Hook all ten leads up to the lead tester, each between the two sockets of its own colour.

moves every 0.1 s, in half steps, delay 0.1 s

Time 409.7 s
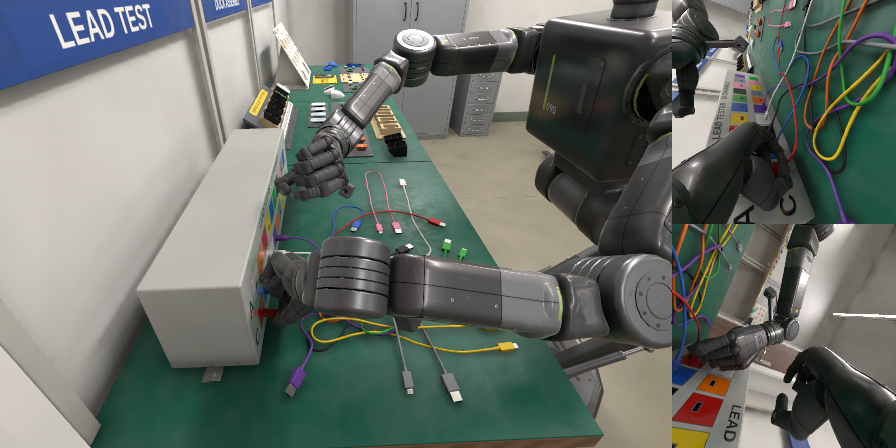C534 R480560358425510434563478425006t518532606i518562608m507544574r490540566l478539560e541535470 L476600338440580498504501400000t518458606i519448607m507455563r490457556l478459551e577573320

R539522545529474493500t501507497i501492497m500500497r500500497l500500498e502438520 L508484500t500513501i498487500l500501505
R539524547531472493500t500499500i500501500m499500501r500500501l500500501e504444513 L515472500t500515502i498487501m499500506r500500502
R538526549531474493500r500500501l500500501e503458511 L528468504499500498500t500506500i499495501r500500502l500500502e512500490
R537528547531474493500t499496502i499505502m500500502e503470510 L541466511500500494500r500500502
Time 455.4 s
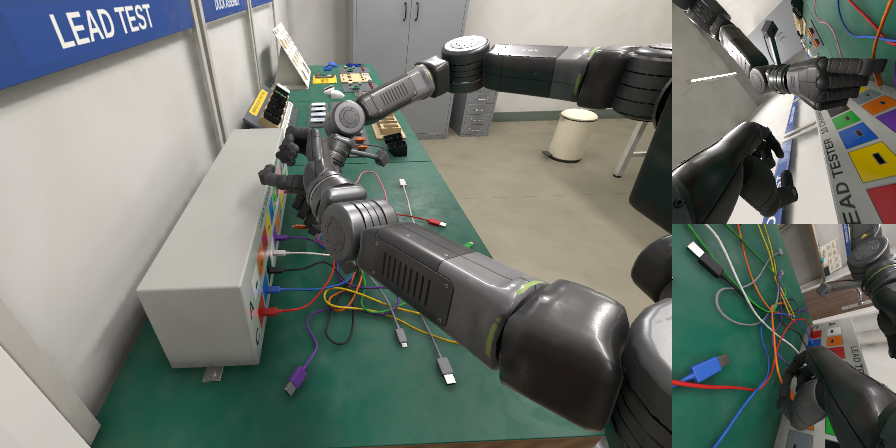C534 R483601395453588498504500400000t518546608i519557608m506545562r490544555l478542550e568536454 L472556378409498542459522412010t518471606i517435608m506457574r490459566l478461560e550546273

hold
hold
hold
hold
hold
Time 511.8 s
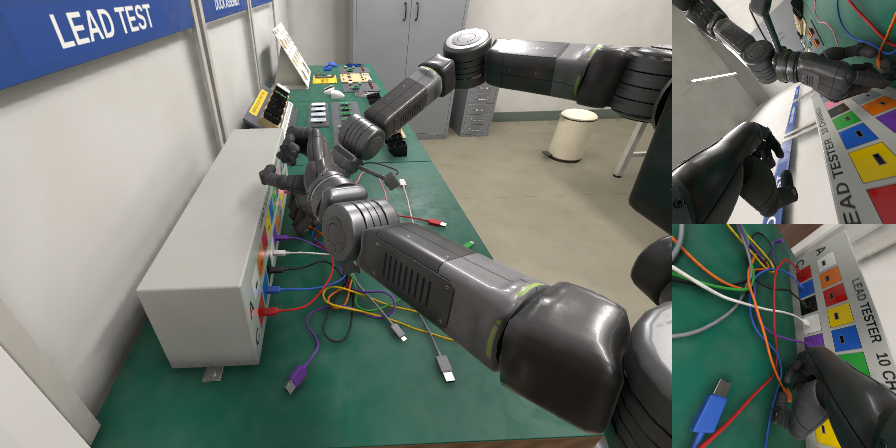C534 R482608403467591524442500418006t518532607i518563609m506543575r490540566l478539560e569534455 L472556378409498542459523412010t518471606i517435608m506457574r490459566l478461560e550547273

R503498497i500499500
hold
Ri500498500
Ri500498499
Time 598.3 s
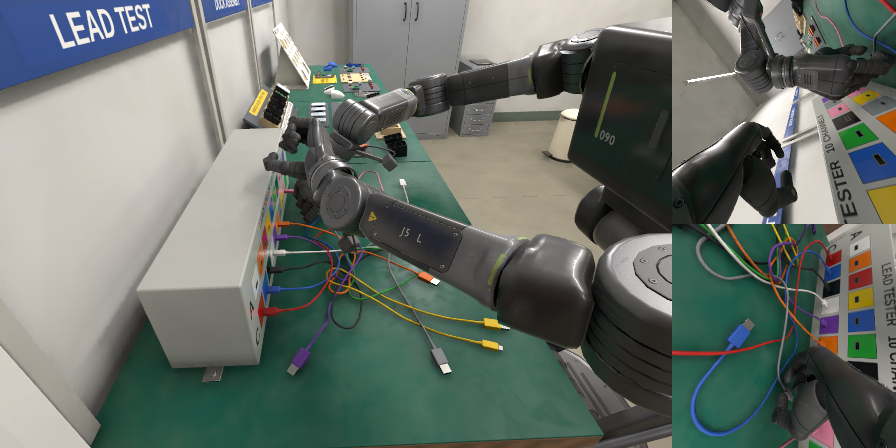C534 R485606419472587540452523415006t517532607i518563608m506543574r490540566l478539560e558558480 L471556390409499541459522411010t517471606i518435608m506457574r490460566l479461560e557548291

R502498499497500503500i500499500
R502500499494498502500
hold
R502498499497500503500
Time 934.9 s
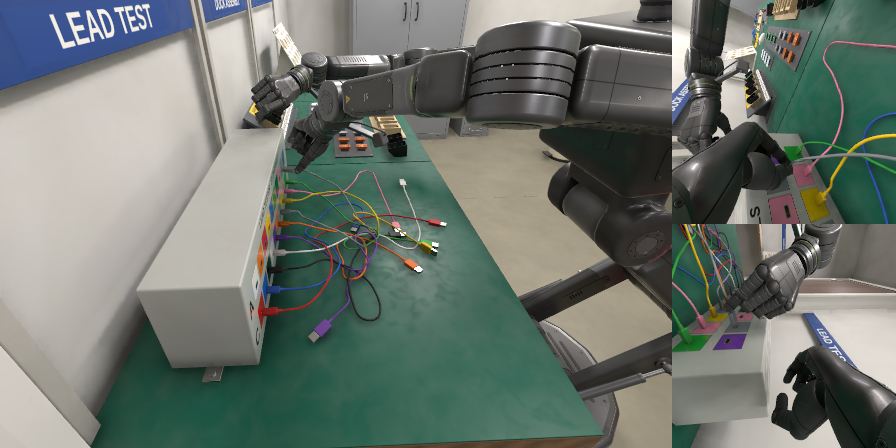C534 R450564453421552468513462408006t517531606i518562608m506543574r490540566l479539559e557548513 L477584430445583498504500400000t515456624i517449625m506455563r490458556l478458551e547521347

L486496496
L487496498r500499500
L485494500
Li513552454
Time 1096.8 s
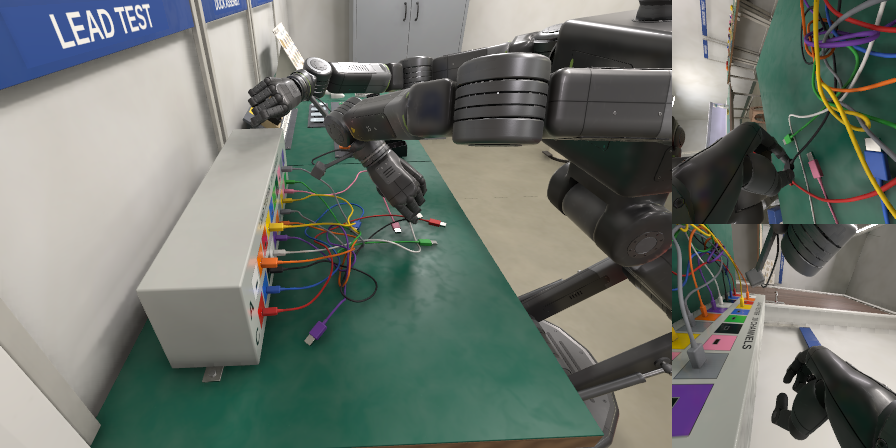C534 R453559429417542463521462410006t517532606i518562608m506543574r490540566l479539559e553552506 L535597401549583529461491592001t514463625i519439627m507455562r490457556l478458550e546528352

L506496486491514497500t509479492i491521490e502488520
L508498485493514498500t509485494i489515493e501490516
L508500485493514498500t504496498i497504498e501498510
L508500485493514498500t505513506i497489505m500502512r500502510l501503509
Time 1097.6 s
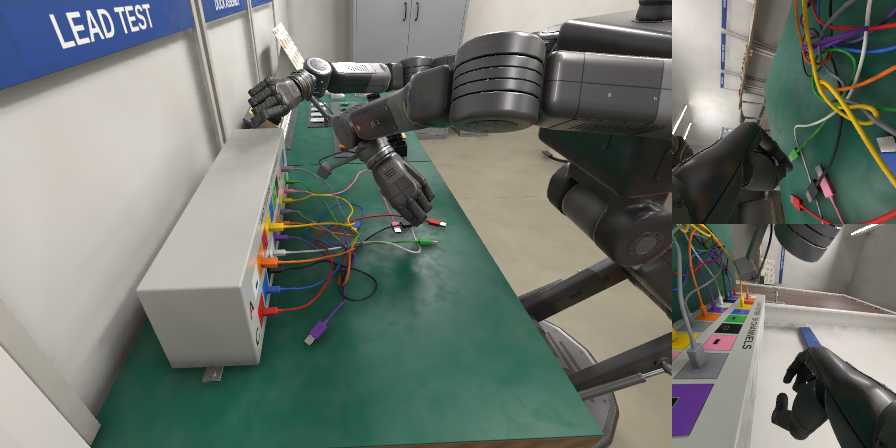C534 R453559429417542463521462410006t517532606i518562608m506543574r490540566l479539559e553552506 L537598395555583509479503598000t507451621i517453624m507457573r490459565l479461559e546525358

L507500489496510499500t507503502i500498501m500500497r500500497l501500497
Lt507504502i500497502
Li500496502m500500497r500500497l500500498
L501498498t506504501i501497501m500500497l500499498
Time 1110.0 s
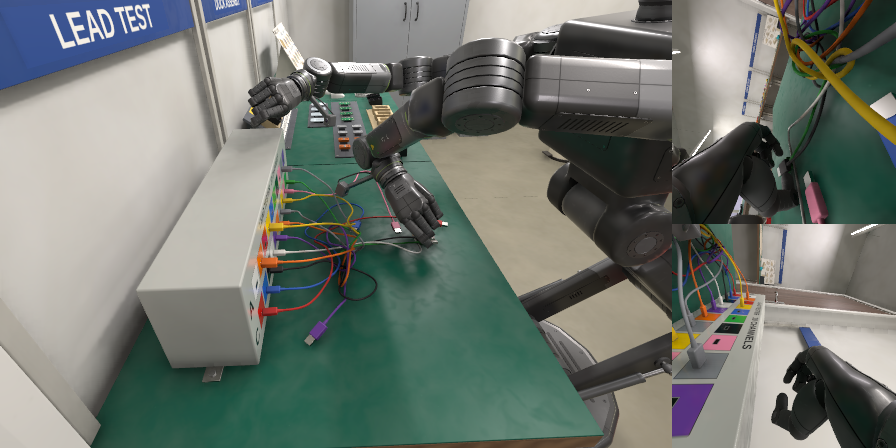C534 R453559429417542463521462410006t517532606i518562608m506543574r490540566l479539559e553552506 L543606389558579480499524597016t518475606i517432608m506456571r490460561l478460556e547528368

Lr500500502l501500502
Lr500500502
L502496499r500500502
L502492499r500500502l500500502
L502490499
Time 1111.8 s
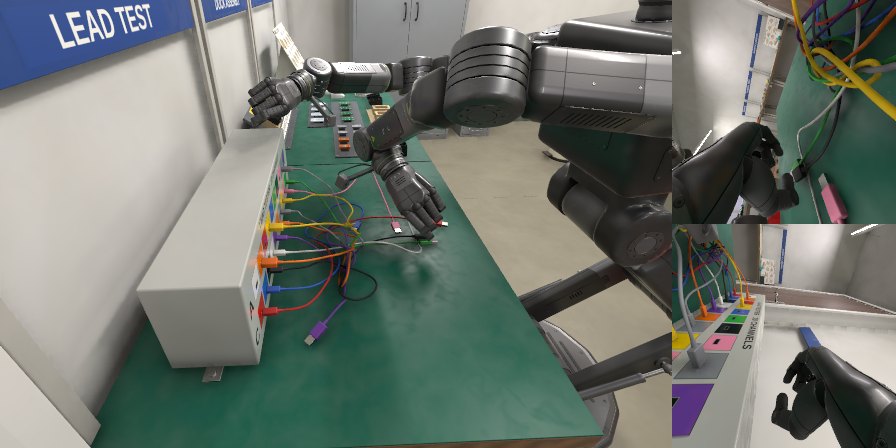C534 R453559429417542463521462410006t517532606i518562608m506543574r490540566l479539559e553552506 L543601389558579480500524597016t517474607i517432608m506456574r490460566l478461559e547525367

L501490502514510504500e497496478
L499490502514510504500e499496475
L501490502514512504500e499496475
L501488502512512505500
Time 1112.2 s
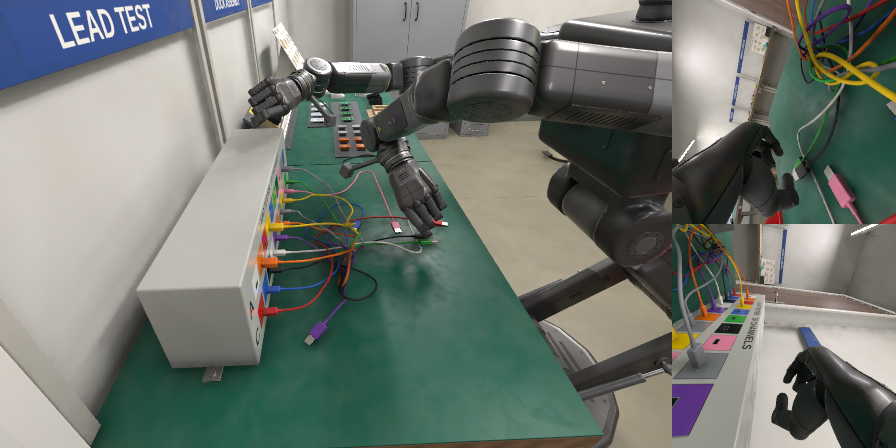C534 R453559429417542463521463410006t517532606i518562608m506543574r490540566l479539559e553552506 L542600390553583484507515599016t517474607i517432608m506456574r490460566l478461559e547523362

L501488502512512507500
L498488501514512506500
L500490500514512504500
L500490500511510503500
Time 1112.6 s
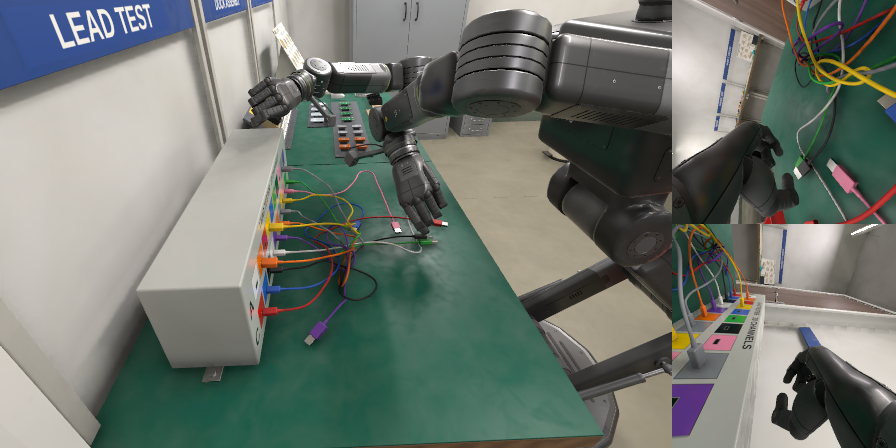C534 R453559429417542463521462410006t517532606i518562608m506543574r490540566l479539559e553552506 L542598391548587487515506599016t517474607i517432608m506456574r490460566l478461559e547520358

L500492500509508503500
hold
L502498499
hold
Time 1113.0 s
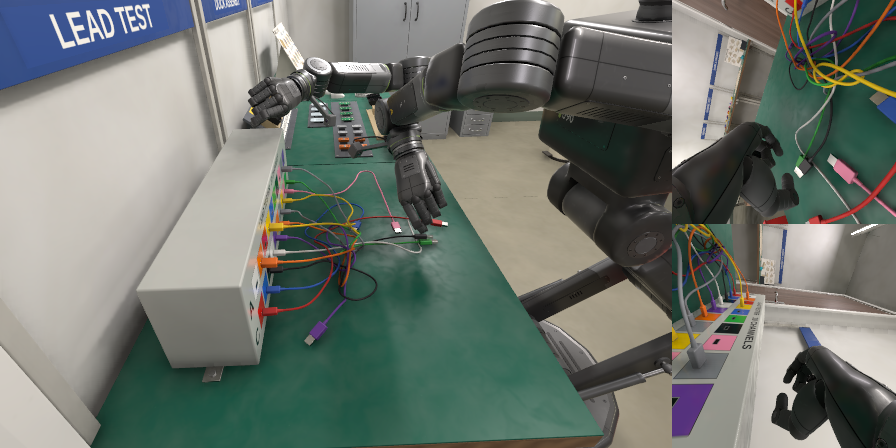C534 R453559429417542463521463410006t517532606i518562608m506543574r490540566l479539559e553552506 L541597391546588490521500598016t517474607i517432608m506456574r490460566l478461559e547518355

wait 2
L502502499494498500500t500498499i500502499
L502508499487496498500t500493498i501506498m500500499r500500498l501500499
L501512502484494494500t500498499i500502499m500500501r500501500l501500500
L501512504482494495500t500494498i501506498m500500498r500500498l500500498e497534532
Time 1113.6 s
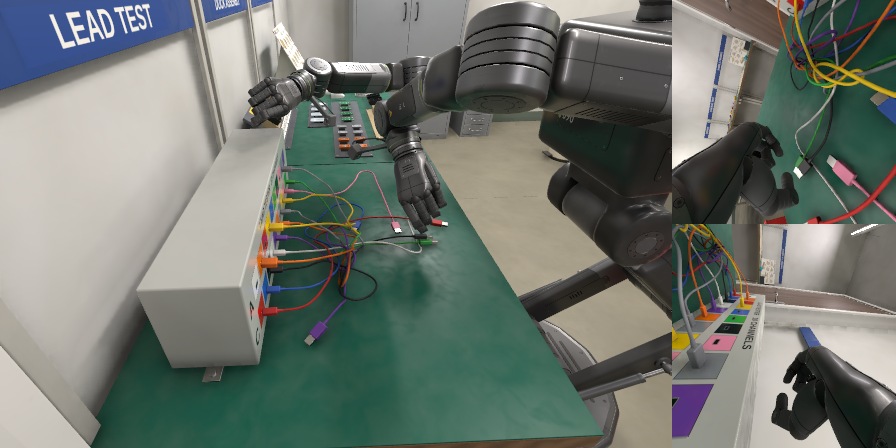C534 R453559429417542463521463410006t517532606i518562608m506543574r490540566l479539559e553552506 L541598391547587487519504598012t517472606i517434607m506456574r490460566l479461559e547519358

L501510504482494495500t500502501i500499501m500500501r500500501l500500501e498530536
L501512502482494495500e502520541
L501512502482494495500e505510551
L501510502482496495500e508506554
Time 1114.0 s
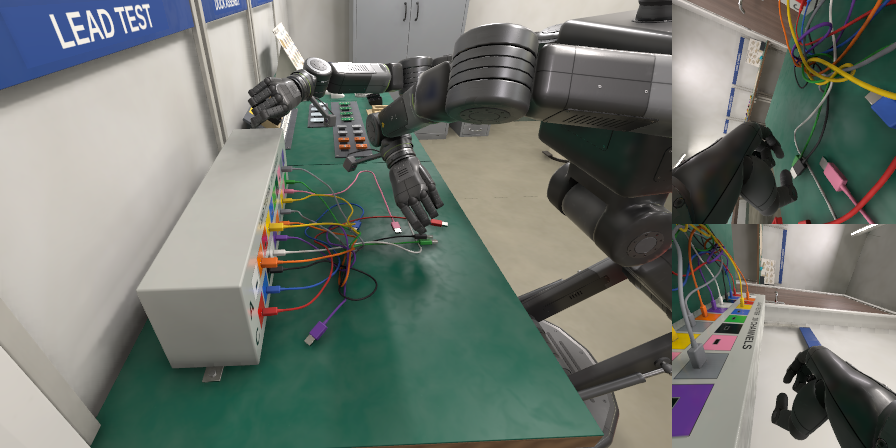C534 R453559429417542463521462410006t517532606i518562608m506543574r490540566l479539559e553552506 L541600392551583478515516598010t517471606i518435607m506456574r490460566l479461559e547524365

L501512502487496498500e507506544
L500514500491498498500e506510527
L502514499e503514516
L501514498498500501500
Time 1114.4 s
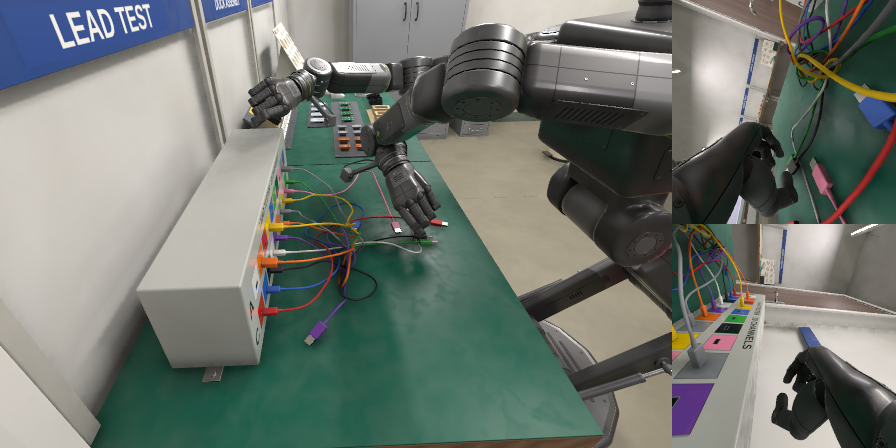C534 R453559429417542463521462410006t517532606i518562608m506543574r490540566l479539559e553552506 L541603392554579472513525596012t517472606i518435607m506456574r490460566l479461560e548526373

L502516499
L502514499
L502508499
hold
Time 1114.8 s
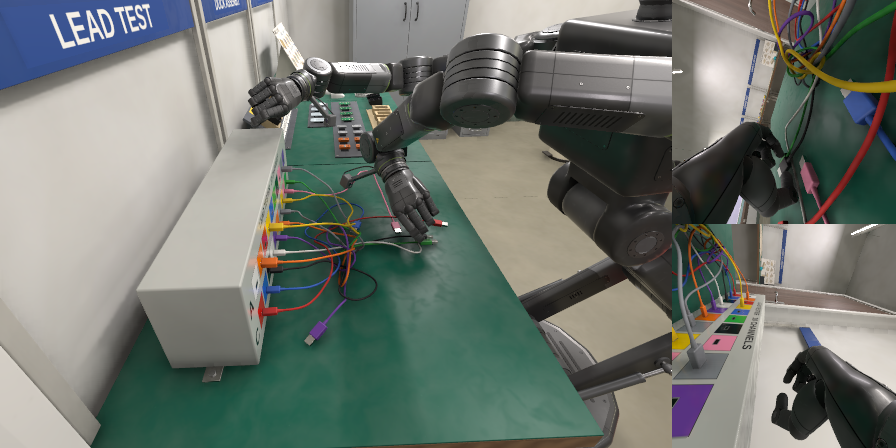C534 R453559429417542463521462410006t517532606i518562608m506543574r490540566l479539559e553552506 L541606392554579471513526596012t517472606i518435607m506456574r490460566l479461560e548528375

hold
hold
Li499499501
Lt500495500i500504501
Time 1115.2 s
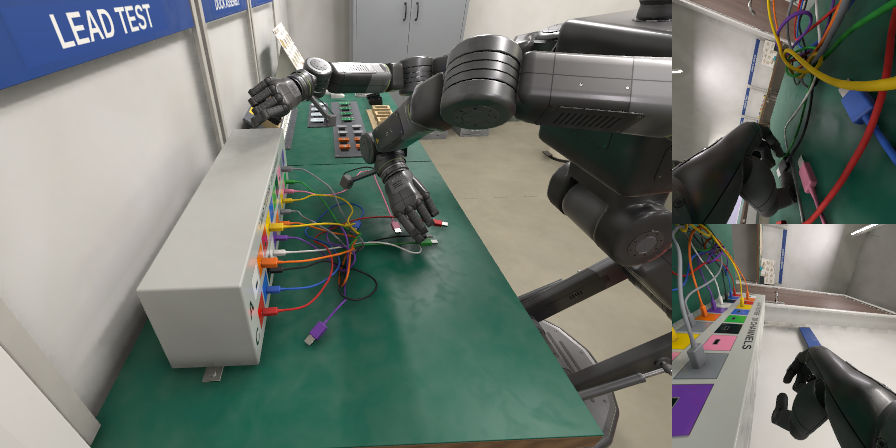C534 R453559429417542463521462410006t517532606i518562608m506543574r490540566l479539559e553552506 L541606392554579471513526596012t517472606i518434607m506456574r490460566l479461560e548528375

L503502497
Li501505500
Lt501498500i501506500
hold
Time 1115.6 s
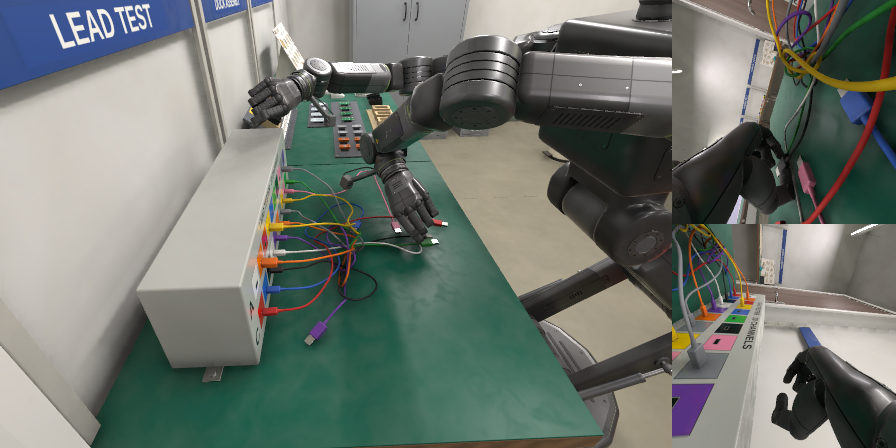C534 R453559429417542463521462410006t517532606i518562608m506543574r490540566l479539559e553552506 L541606392553579471513526596006t517468606i518437608m506456574r490460566l479461560e548528375

Lt501502499i500501499
Lt501498497i501504497m500500498r500500498l500500498
Lt501493496i501507496m500500497r500500497
Li501508497m500500497r500500497l501500497
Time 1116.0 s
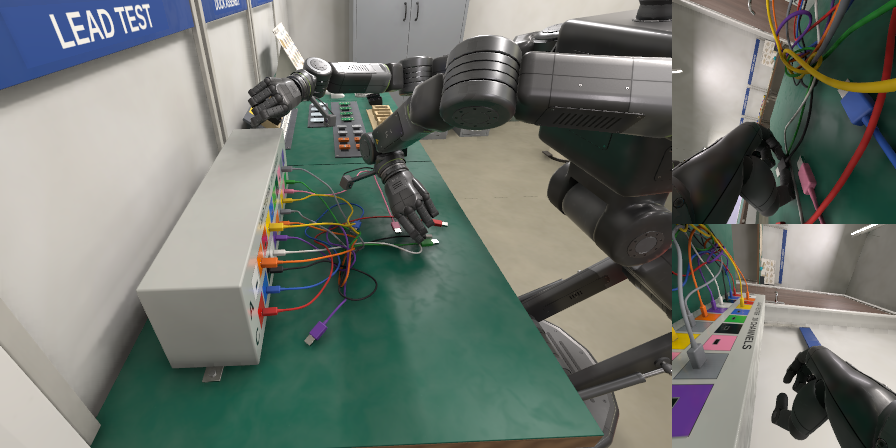C534 R453559429417542463521463410006t517532606i518562608m506543574r490540566l479539559e553552506 L541607392553579471513526596005t517468606i518440607m506456574r490460566l479461559e548529375

Lt501492498i501509497m500500497r500500497
Lt501492497m500500497r500500497l501499498
Li502510496m500500497r500500497l500500498
Lt501491496m500500497r500500497l500500498
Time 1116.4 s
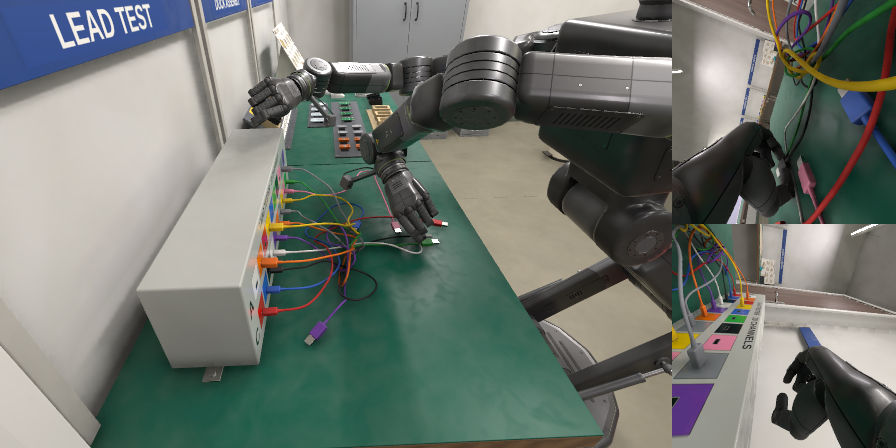C534 R453559429417542463521462410006t517532606i518562608m506543574r490540566l479539559e553552506 L541606392553579471513526596004t518467606i518440608m507456570r490460562l479460556e548528375

hold
Lm500500497r500499497l500499498
hold
L504498499m500500497l500499498
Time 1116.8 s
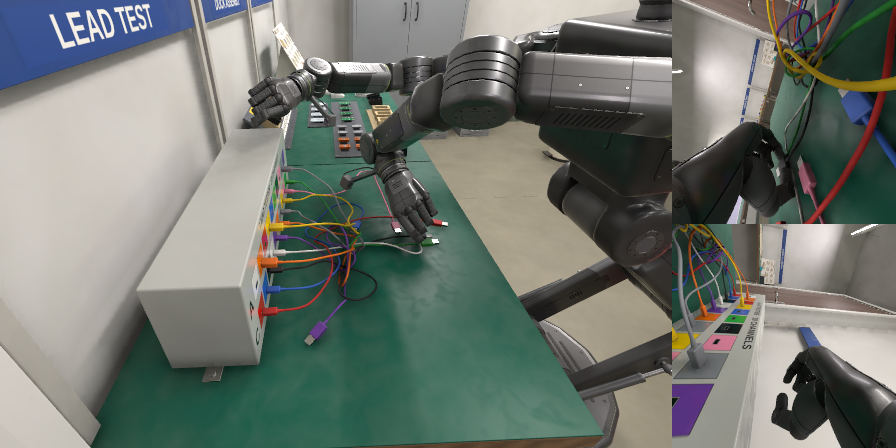C534 R453559429417542463521462410006t517532606i518562608m506543574r490540566l479539559e553552506 L541606392553579471513526596004t518467606i519440608m507456566r490460559l479460554e548528375

L504494499
L503488497m500499498r499499499l500499498
L501484498
L501482498
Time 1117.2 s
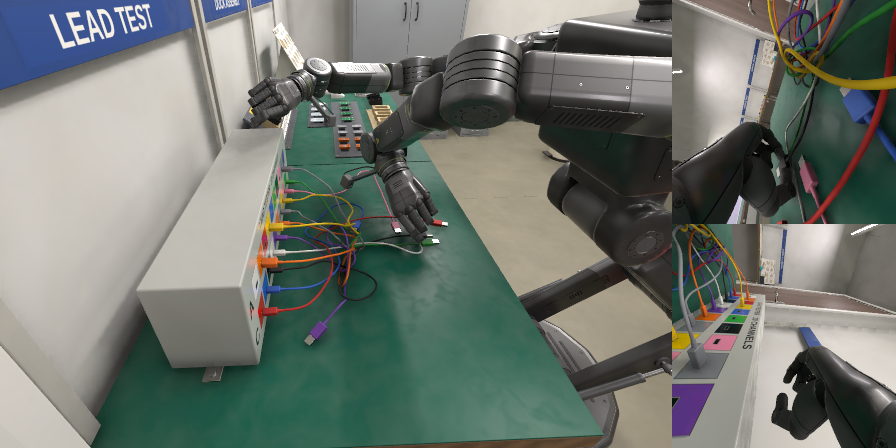C534 R453559429417542463521462410006t517532606i518562608m506543574r490540566l479539559e553552506 L541606392554579471513526596004t518467606i519440608m507456563r490459557l478459552e548528374

L502482499r500498499e502486506
L502482499e502484508
L502482499
L503486497
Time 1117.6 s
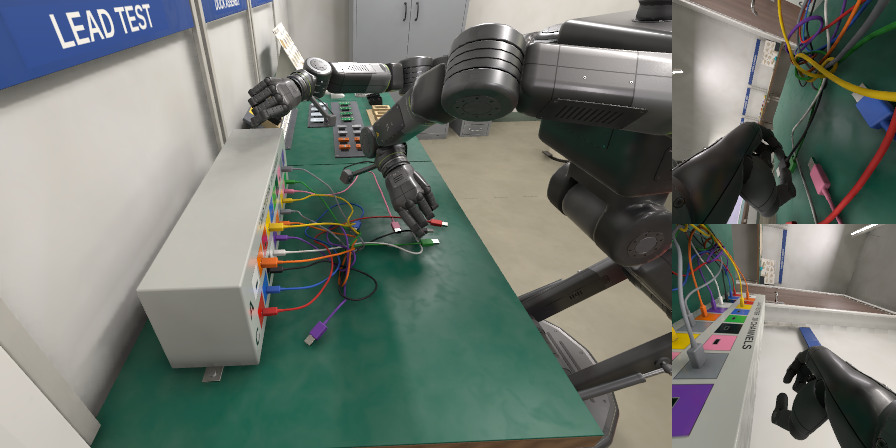C534 R453559429417542463521462410006t517532606i518562608m506543574r490540566l479539559e553552506 L541602392554579471513526596004t518467606i519440608m507455563r490457556l478458551e548525374

L503490497
L501496498
hold
hold
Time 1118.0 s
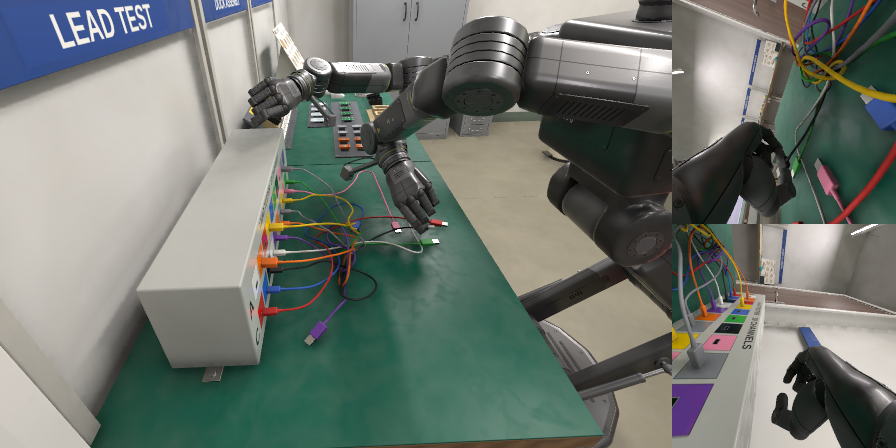C534 R453559429417542463521463410006t517532606i518562608m506543574r490540566l479539559e553552506 L541601392554579471513526596004t518467606i519440608m507455563r490457556l478458551e548523374

hold
L505500494506494498500
L508500491510488499500e493504469
L509502489515486500500e490510453
L509504489516486499500e491516442
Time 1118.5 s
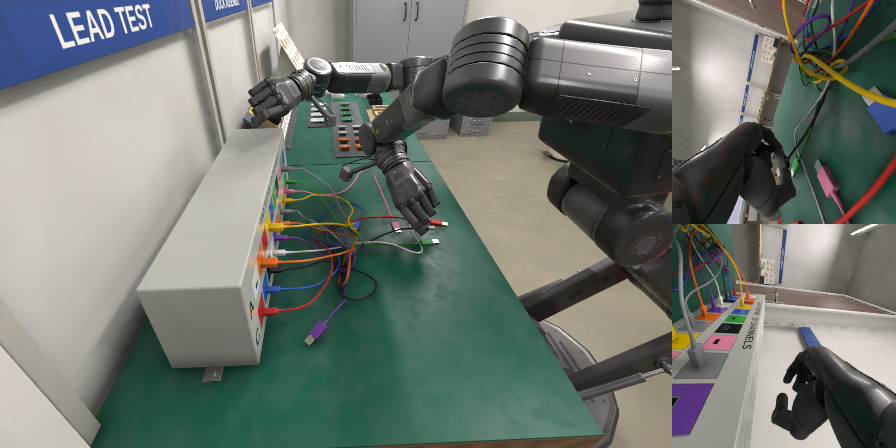C534 R453559429417542463521462410006t517532606i518562608m506543574r490540566l479539559e553552506 L541601392555580474511524596004t518467606i519440608m507455563r490457556l478458551e548523371

L509504487516484499500e491522442
L509504489515484500500e495516449
L507504489513488500500e498502465
L508504493510492499500e500494479
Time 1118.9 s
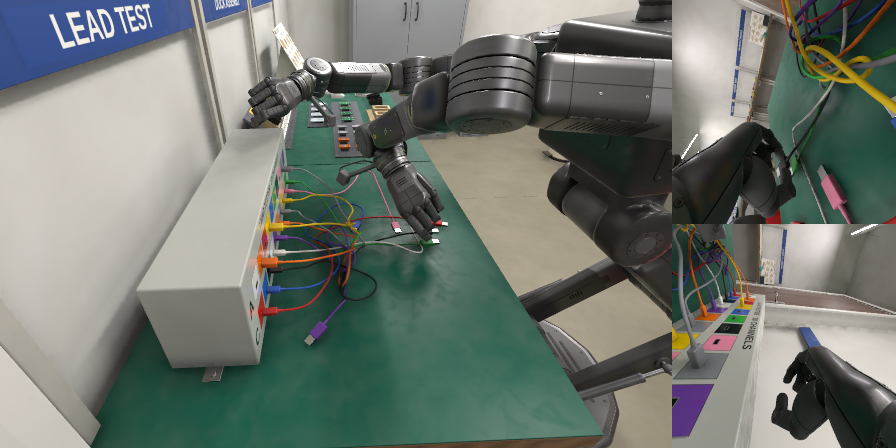C534 R453559429417542463521463410006t517532606i518562608m506543574r490540566l479539559e553552506 L543602390557582490500512599004t518467606i519440608m507455563r490457556l478458551e546527360

L506508494506494500500e499498490
L503510497504496499500
L501512498
L501514498
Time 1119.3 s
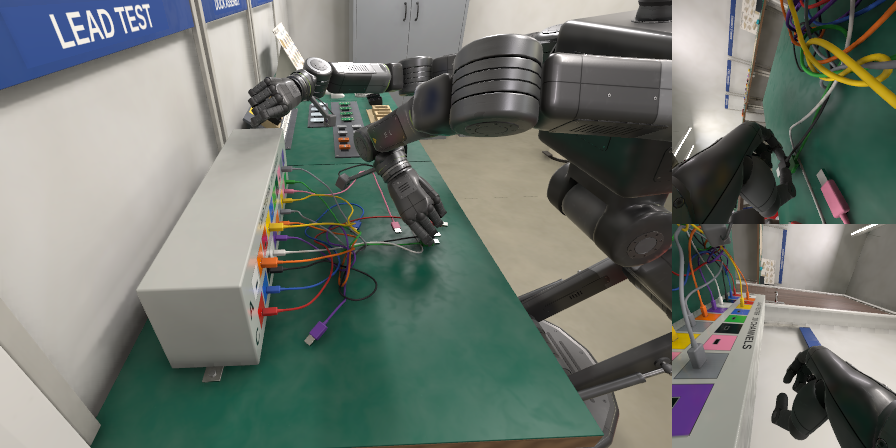C534 R453559429417542463521462410006t517532606i518562608m506543574r490540566l479539559e553552506 L544604390557582497495507600004t518467606i519440608m507455563r490457556l478458551e546526357

hold
hold
hold
hold
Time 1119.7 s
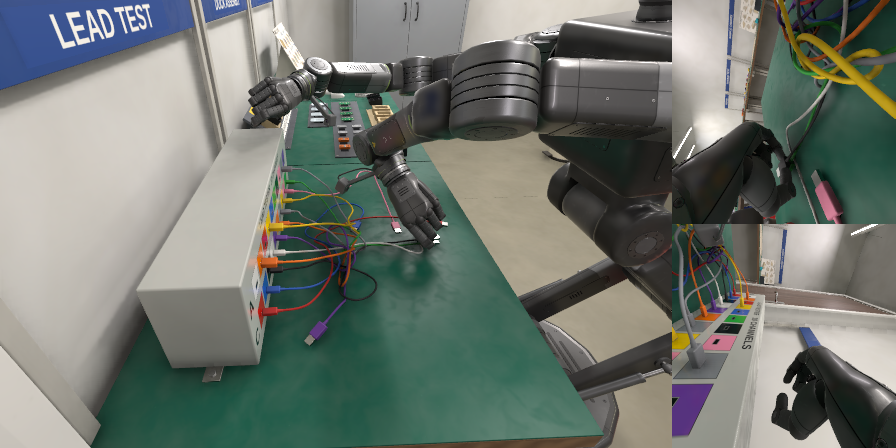C534 R453559429417542463521463410006t517532606i518562608m506543574r490540566l479539559e553552506 L544605390558581497495507600004t518467606i519440608m507455563r490457556l478458551e546527357

Lt500495498i500505498
Lt499500500i500501500
Lt500501500i500499500
Lt500502500i500498500
Lt500503500i500497500
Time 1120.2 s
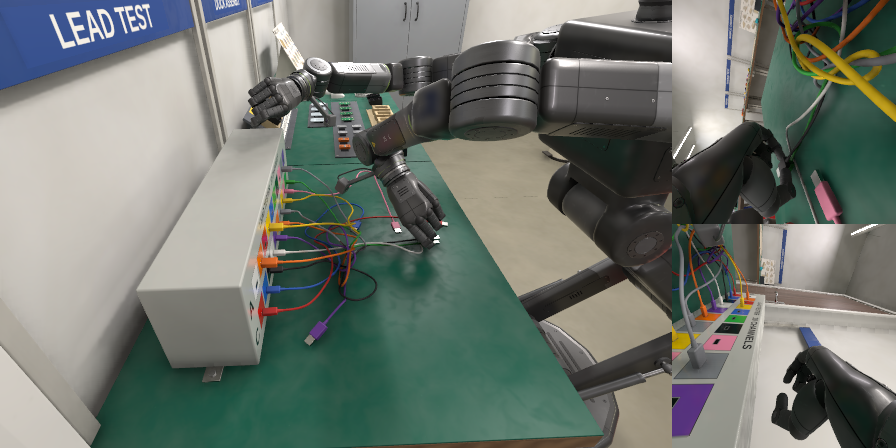C534 R453559429417542463521462410006t517532606i518562608m506543574r490540566l479539559e553552506 L544606390558581497495507600005t517468606i518440608m507455563r490457556l478458551e546527357

Lt500503500i500497500
Lt500506500i500494500m500501504r500502504l500501503
Lt500504500i499495500m500501506
Lm500500506r500502507l501502506
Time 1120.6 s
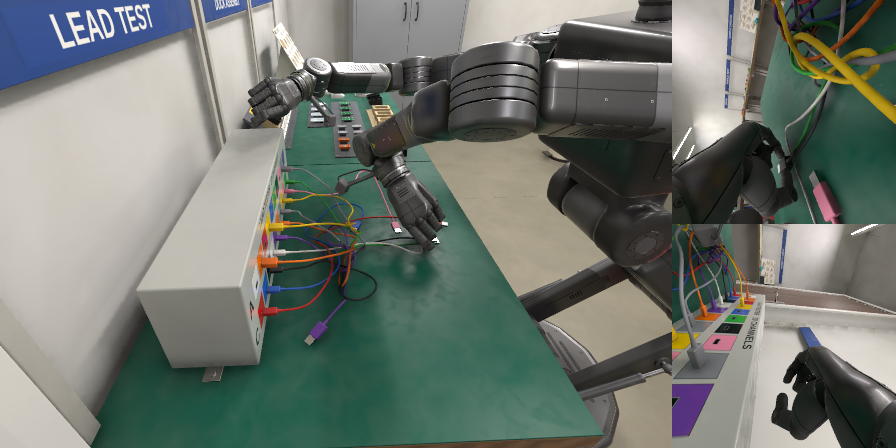C534 R453559429417542463521463410006t517532606i518562608m506543574r490540566l479539559e553552506 L544606390558581497495507600012t517472606i518435608m507455564r490457557l478459551e546528357

Lm500500506l500501503
Lm500500505r500500504
Lm500501504r500500502l500500502
Lr500500502
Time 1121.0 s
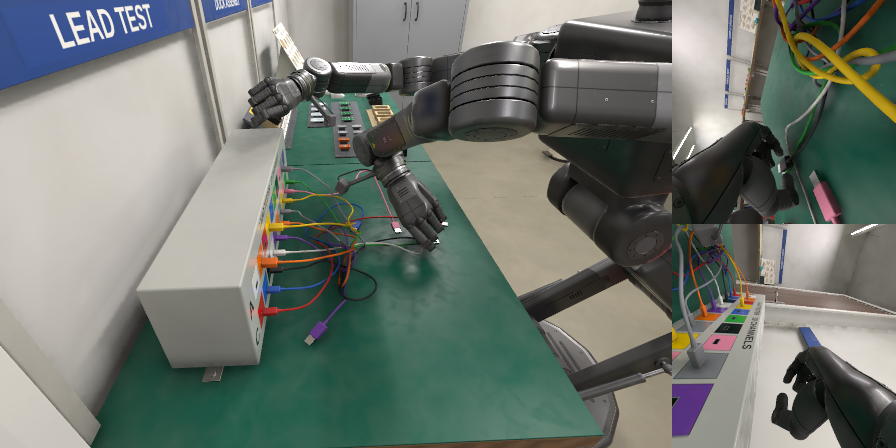C534 R453559429417542463521463410006t517532606i518562608m506543574r490540566l479539559e553552506 L544606390558581497495507600015t517474606i517432608m507456572r490459563l478460556e546528357

L502496499
L502494499r500500501l501500501
L502490499l501500501
L503488497
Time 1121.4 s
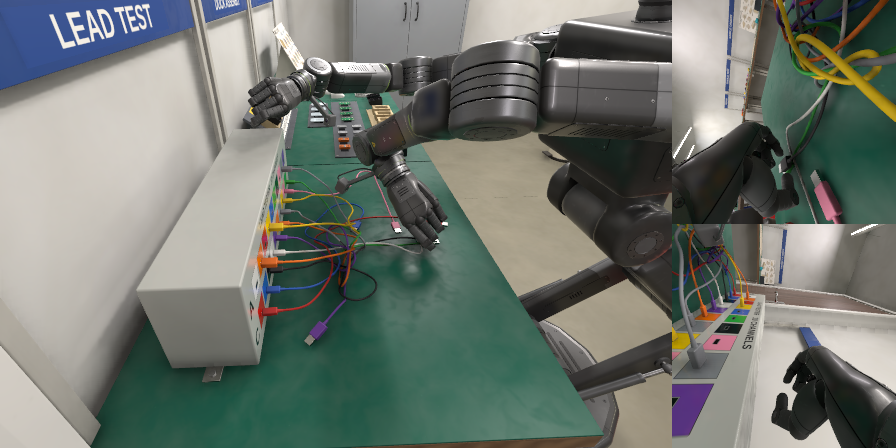C534 R453559429417542463521462410006t517532606i518562608m506543574r490540566l479539559e553552506 L544605390558581497495507600015t517474606i517432608m507457574r490459566l479460558e546527357

L503484497l500500501
L501482498
L502482499
L502486499
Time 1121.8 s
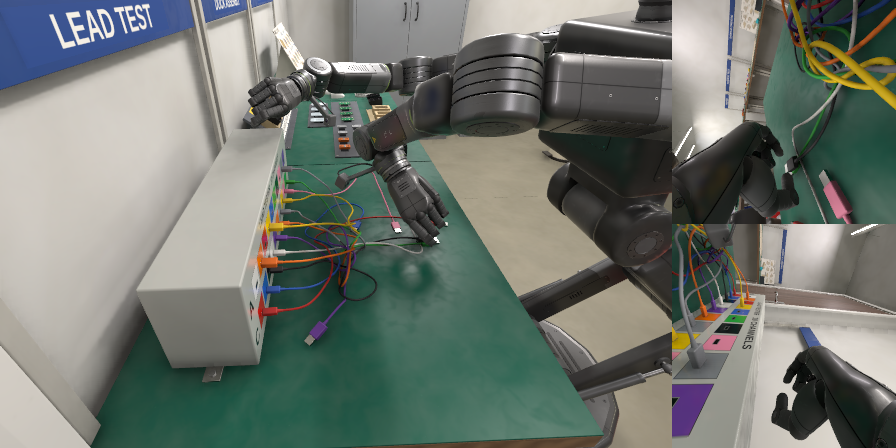C534 R453559429417542463521463410006t517532606i518562608m506543574r490540566l479539559e553552506 L544603389558582497495507600015t517474606i517432608m507457574r490459566l479460559e546526357

hold
hold
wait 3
L504490499
L504484499
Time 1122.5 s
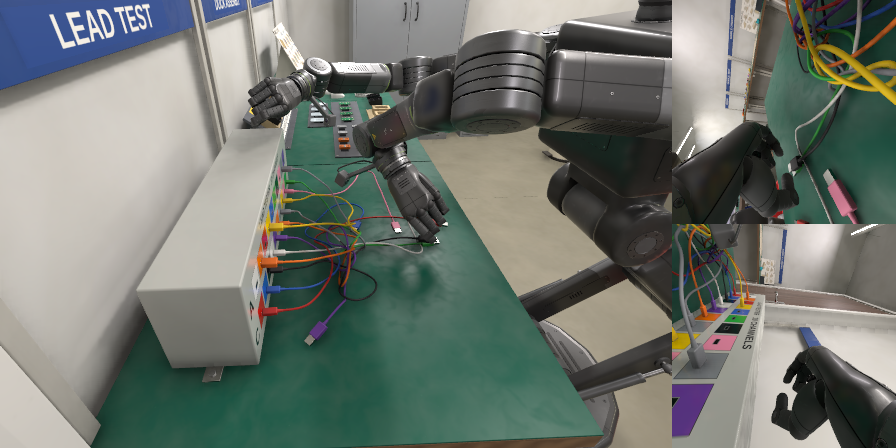C534 R453559429417542463521462410006t517532606i518562608m506543574r490540566l479539559e553552506 L544601390558581497495507600015t517474606i517432608m507457574r490459566l478460559e546525356

L501484498
hold
hold
hold
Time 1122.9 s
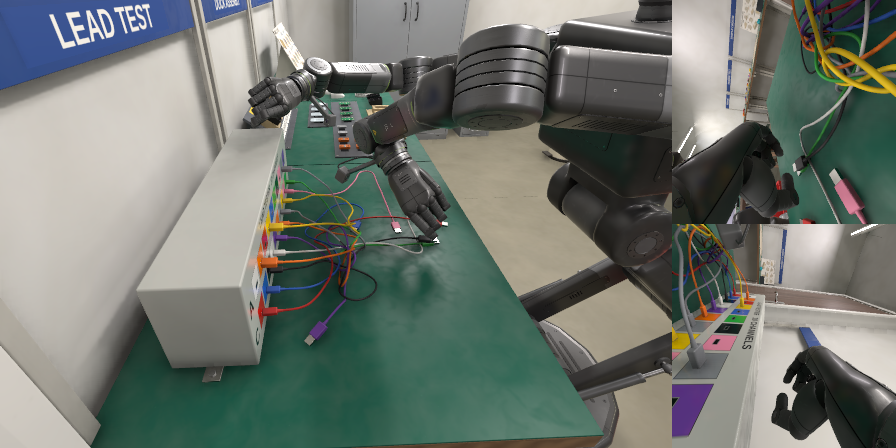C534 R453559429417542463521462410006t517532606i518562608m506543574r490540566l479539559e553552506 L544599389558581497495507600015t517474606i517432608m507457574r490459566l478460559e546523356

Lt500500501i500499502
Lt500506509i498491510
Lt500519517i497477517
Lt499531515i498470513
Lt500530507i500477505
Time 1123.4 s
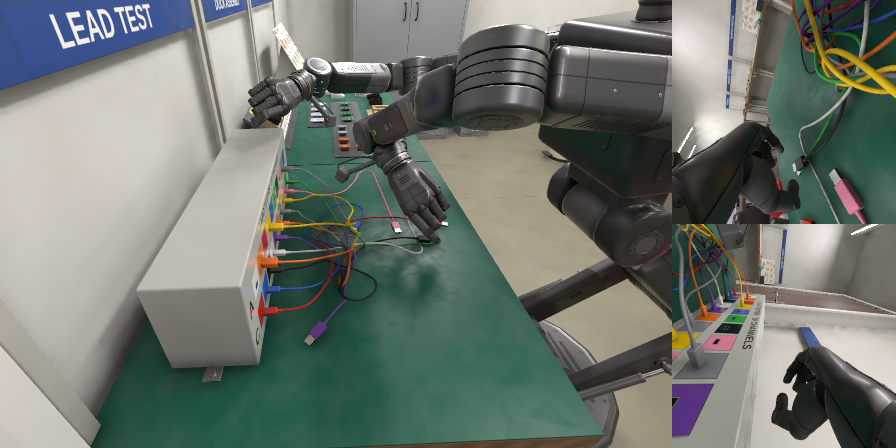C534 R453559429417542463521462410006t517532606i518562608m506543574r490540566l479539559e553552506 L544599389558581497495507600037t518487620i514414624m507457574r490459566l478460559e546523356

Lt498519500i501487498
hold
hold
hold
L496494501502508499500t499495501i500505500
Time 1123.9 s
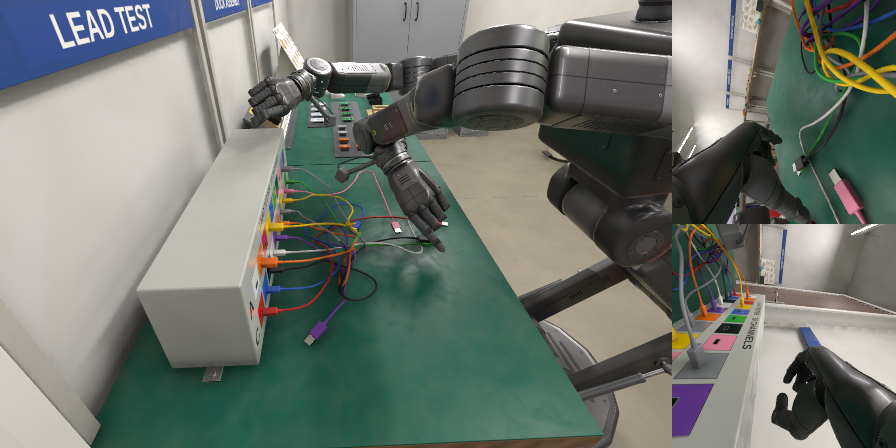C534 R453559429417542463521462410006t517532606i518562608m506543574r490540566l479539559e553552506 L544599389558581497495507600069t516512623i515399625m507457574r490459566l478460559e546523356

L490488501506518498500t499489501i500510500
L484484503508524498500t499487501i500509500
L484482503509526495500t500488500
L486484502507524496500t500488500i500507499
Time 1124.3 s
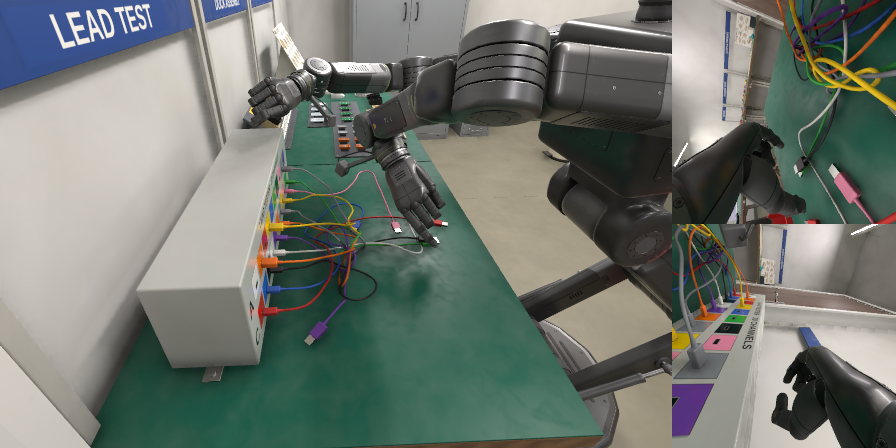C534 R453559429417542463521462410006t517532606i518562608m506543574r490540566l479539559e553552506 L541597390559581493507503600051t515500625i515410626m507457574r490459566l478460559e546522357

L490488501506518498500t500488500i500510500
L496494499502510499500t500488500i500511500
L499500498t500490500i500512500
L501502498t500491500i500512500
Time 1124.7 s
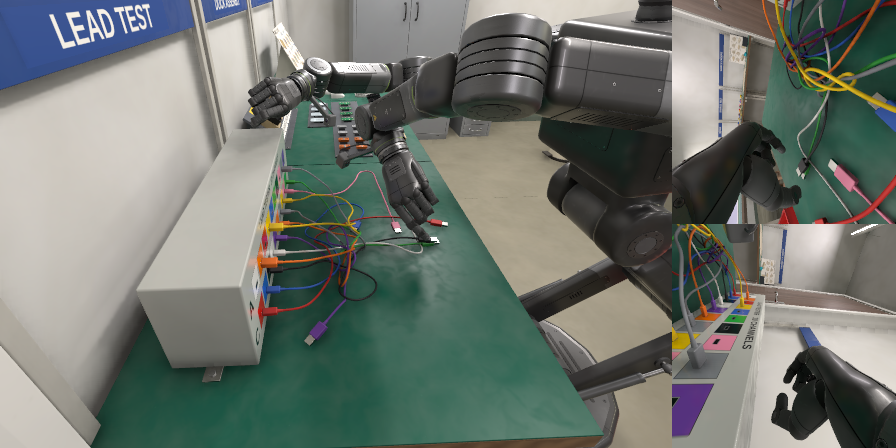C534 R453559429417542463521463410006t517532606i518562608m506543574r490540566l479539559e553552506 L539596390559580489518500598031t515485625i515421626m507457574r490459566l478460559e547521358

L501502498t500491500i500511500
L504502499t500492500i500506500
L504504499t501495499i501508498
Lt502480494i503523492m500500498r500500498l500500498
